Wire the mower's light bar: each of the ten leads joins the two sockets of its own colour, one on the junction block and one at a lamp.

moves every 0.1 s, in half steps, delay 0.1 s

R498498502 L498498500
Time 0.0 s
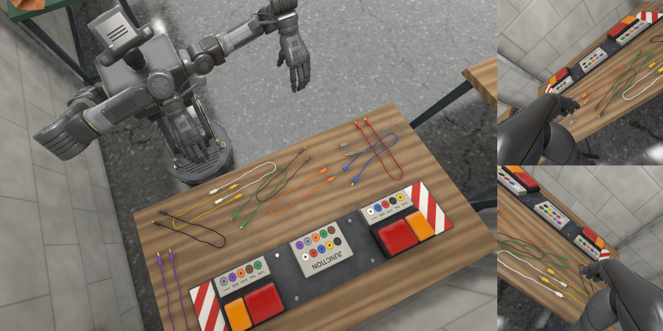C572 R452673329500600500543500410096t515488623i521606624m504606625r487607622l472604602e369636318 L527663386500600500456500590096t515512623i521394624m504394625r487393622l472396602e516669462

Lm500502500
Li498500500m500519499r500511501l500502501
R496498499 L496496501i496500500m500544485r500542494l502524507
Li495500500m501555462r502563467l506554496
Lm502541456r503551448l507561468
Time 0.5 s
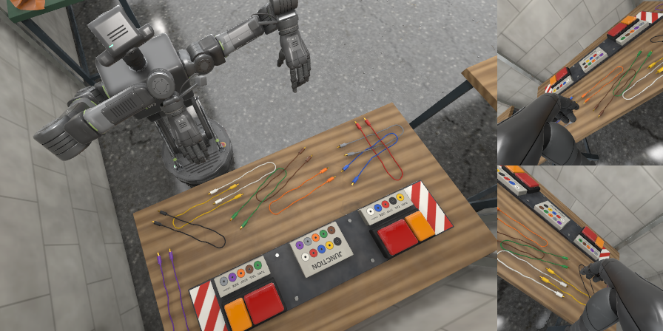C572 R452673329500600500543500410096t515488623i521606624m504606625r487607622l472604602e369636318 L527663386500600500456500590085t515512623i518395624m504428617r487423620l473411608e516669462

Li498500500m502518469l505539455
Lm501504487l501511465
Lm500501494l500500486
Lm500500495r500499495l501500495
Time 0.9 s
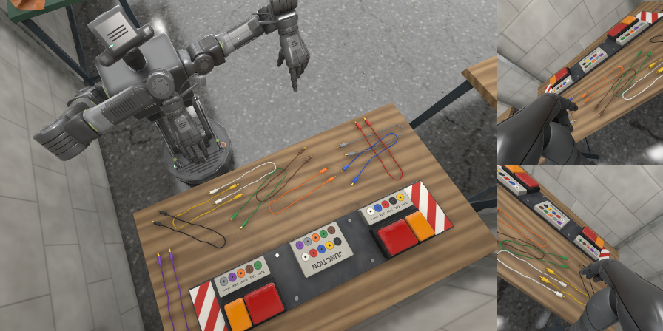C572 R451673329500600500544500410096t515488623i521606624m504606625r487607622l472604602e369636318 L527663386500600500456500590071t515512623i516395624m506456578r490461571l478462564e516669462

Rm500498500 Lm500500497l501499496
Ri498500500m500481499r500489501l500498501 Lr500500498l501500498
Ri496500500m500456485r500458494l502476507 Lr500500499l500500499
Ri495500500m502445462r502437467l506446496 Ll500500499
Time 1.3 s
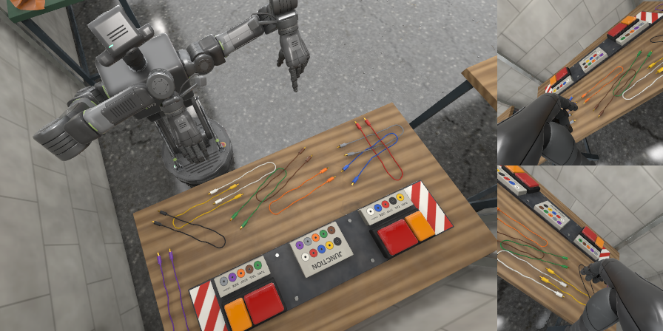C572 R451673329500600500544500410096t515488623i520606624m504594625r487599622l472602603e369636318 L527663386500600500456500590071t515512623i515395624m506456575r490460567l479462560e516669462

Rm502459456r503449447l507439468
Ri498500500m502482469r502477457l505461455
Rl501489465
Rm500499494r500500496l500500486
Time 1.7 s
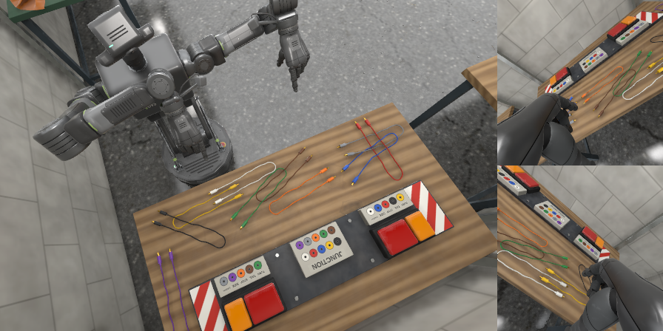C572 R451673329500600500543500410071t515488623i516605624m506544580r490540572l479537570e369636318 L527663386500600500456500590071t515512623i515395624m506456575r490460566l479461559e516669462

Rm500500495r500500498l501500497
Rr500500498l501500498 B503501503
Rr500500498 B512505511
Rr500500498l500500498 B524511523
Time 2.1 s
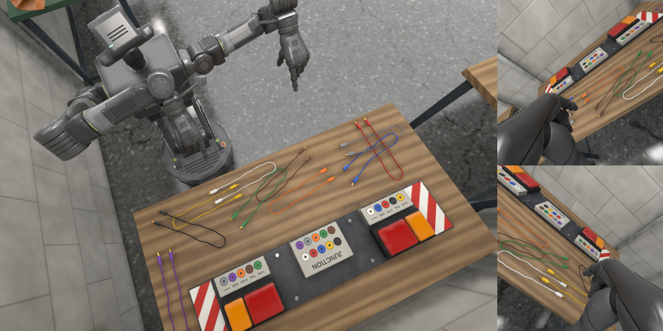C572 R453672329500600500545500410072t515488623i515605624m506543574r490539569l479538562e371636317 L528662387500600500455500589071t515512623i515395624m506456575r490460566l479461559e517669463

Rr500500498 B536516534
Rl500500499 B545521543
Rl500501499 B552525549
Rr500501499 B557527554
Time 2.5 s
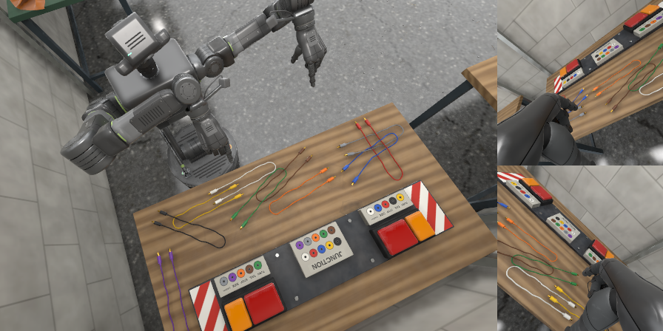C572 R479673325500600500555500416072t515488623i515605624m506543574r490539567l479538560e399636304 L547663391500600500445500584071t515512623i515394624m506456575r490460566l479461559e526669466

B559528557
B558528557
B554526553
B550524548
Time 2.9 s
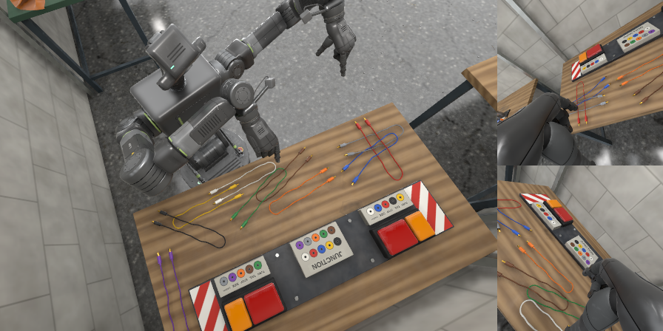C572 R511673325499600500566501425072t515488623i515605624m506543574r490540566l479539560e429636294 L568663400499600500434500575071t515512623i515394624m506456575r490460566l479461559e535670470

B542520541
B533515531
B521509520
B510504509
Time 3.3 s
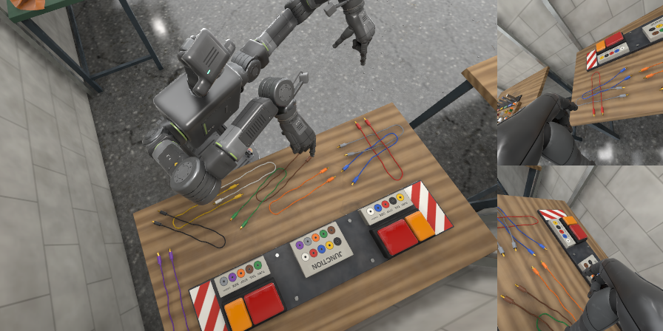C572 R536673328499600500575501433072t515488623i515605624m506543574r490540566l479539560e463636287 L584663409499600500425500567071t515512623i515394624m506456575r490460566l479461559e544669476

hold
hold
hold
hold
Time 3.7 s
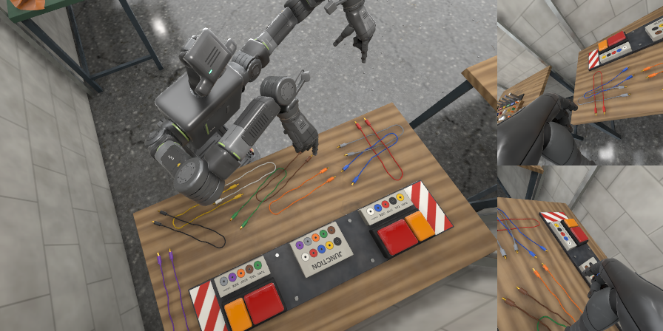C572 R535672328500600500575500434072t515488623i515605624m506543574r490540566l479539560e463636286 L583662410500600500425500566071t515512623i515394624m506456575r490460566l479461559e544669476

L504502499
hold
hold
hold
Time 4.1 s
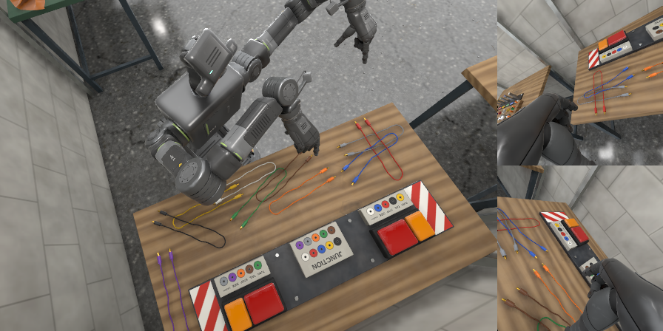C572 R536673328500600500575500434072t515488623i515605624m506543574r490540566l479539560e464636287 L584663410500600500425500566071t515512623i515394624m506456575r490460566l479461559e544669476

R521494495507508491500t500505501i500496501
R548496490516518484500t500510501i500490501 L498498500
R566512487521522481500t500512501i500488501
R573532485519522478500t500511500i500487496
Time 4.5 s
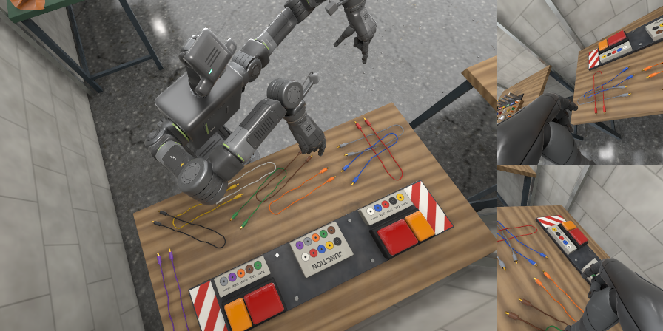C572 R543673327507600507569500428060t515495624i516598625m506543574r490540566l479539560e465638287 L584663410500600500425500566071t515512623i515394624m506456575r490460566l479461559e544669476

R575554486517522476500t500511494i500487488
R568570487515520478500t500512487i501487483
R558582490513518481500t501511483i501489487
R549592492510514483500t501509488i501490494
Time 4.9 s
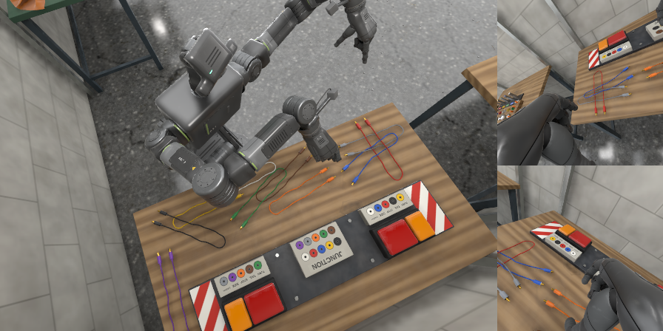C572 R559685325523596517558500418035t516511616i516579611m506543574r490540566l479539560e472646286 L584663410500600500425500566071t515512623i515394624m506456575r490460566l479461559e544669476

R539598495508512487500t501511494i501490499
R531602494506508489500t500510498i500495500
R523602495503506492500t500504499i500497500
R516604498503504494500
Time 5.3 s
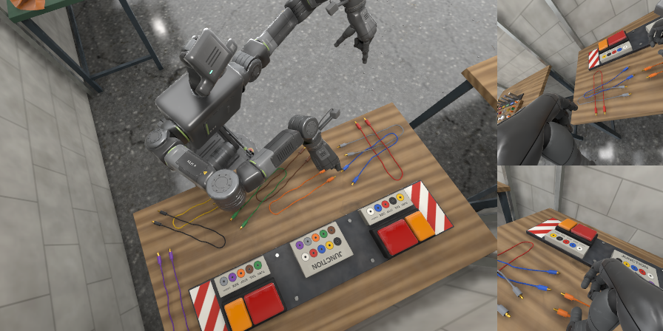C572 R568708324533592520551500414018t517524607i517569608m506543574r490540566l479539560e478660285 L584663410500600500425500566071t515512623i515394624m506456575r490460566l479461559e544669476

R512602500t500499500i500499500e520570499
R506598499t500502500e519584496
R502586498t500500499i500497499e513588496
R500570498t500506498i501493497m500500498r500500498l500500498e508572499
